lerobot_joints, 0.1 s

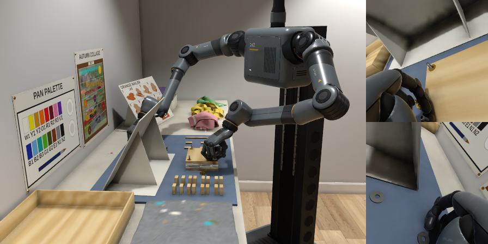R joints 47 72 -91 87 45 -9 43, 583 -357 8, 1 0 -100, 93 36 1, 14, tips 17 25 107, 26 68 109, 6 44 75, -13 40 66. L joints 29 53 -79 123 0 -69 84, 428 80 51, -1 2 -100, -99 13 1, 5, tips 16 -30 107, 25 -58 109, 6 -44 65, -13 -42 58. Torso joints 736. Base. Camera 1155 1179 557, -46 -85 -26, -88 48 -2
{"right_j1.pos": 47.2, "right_j2.pos": 71.5, "right_j3.pos": -91.2, "right_j4.pos": 86.8, "right_j5.pos": 44.6, "right_j6.pos": -8.6, "right_j7.pos": 43.3, "right_grip.pos": 15, "right_thumb_x.pos": 17.3, "right_thumb_y.pos": 25.0, "right_thumb_z.pos": 107.4, "right_index_x.pos": 25.9, "right_index_y.pos": 67.6, "right_index_z.pos": 108.7, "right_middle_x.pos": 5.6, "right_middle_y.pos": 43.7, "right_middle_z.pos": 74.8, "right_ring_x.pos": -13.1, "right_ring_y.pos": 40.4, "right_ring_z.pos": 66.3, "left_j1.pos": 28.8, "left_j2.pos": 52.9, "left_j3.pos": -78.7, "left_j4.pos": 122.9, "left_j5.pos": 0.1, "left_j6.pos": -68.9, "left_j7.pos": 84.3, "left_grip.pos": 5, "left_thumb_x.pos": 16.2, "left_thumb_y.pos": -30.0, "left_thumb_z.pos": 107.4, "left_index_x.pos": 25.0, "left_index_y.pos": -58.1, "left_index_z.pos": 108.6, "left_middle_x.pos": 5.6, "left_middle_y.pos": -44.1, "left_middle_z.pos": 65.4, "left_ring_x.pos": -13.5, "left_ring_y.pos": -42.3, "left_ring_z.pos": 57.8, "t1.pos": 736.2, "forward.pos": 0.0, "left.pos": 0.0, "turn_left.pos": 0.0}

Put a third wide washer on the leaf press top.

{"right_j1.pos": 46.5, "right_j2.pos": 71.3, "right_j3.pos": -90.7, "right_j4.pos": 86.9, "right_j5.pos": 44.0, "right_j6.pos": -9.0, "right_j7.pos": 43.5, "right_grip.pos": 8, "right_thumb_x.pos": 17.3, "right_thumb_y.pos": 29.8, "right_thumb_z.pos": 107.3, "right_index_x.pos": 25.9, "right_index_y.pos": 62.6, "right_index_z.pos": 108.7, "right_middle_x.pos": 5.6, "right_middle_y.pos": 43.7, "right_middle_z.pos": 74.1, "right_ring_x.pos": -13.2, "right_ring_y.pos": 40.4, "right_ring_z.pos": 66.4, "left_j1.pos": 29.1, "left_j2.pos": 53.3, "left_j3.pos": -78.2, "left_j4.pos": 123.9, "left_j5.pos": 0.9, "left_j6.pos": -69.5, "left_j7.pos": 83.9, "left_grip.pos": 5, "left_thumb_x.pos": 16.2, "left_thumb_y.pos": -29.0, "left_thumb_z.pos": 107.4, "left_index_x.pos": 25.0, "left_index_y.pos": -59.2, "left_index_z.pos": 108.6, "left_middle_x.pos": 5.6, "left_middle_y.pos": -44.1, "left_middle_z.pos": 65.3, "left_ring_x.pos": -13.4, "left_ring_y.pos": -42.3, "left_ring_z.pos": 57.7, "t1.pos": 736.0, "forward.pos": -0.2, "left.pos": 0.0, "turn_left.pos": 0.0}
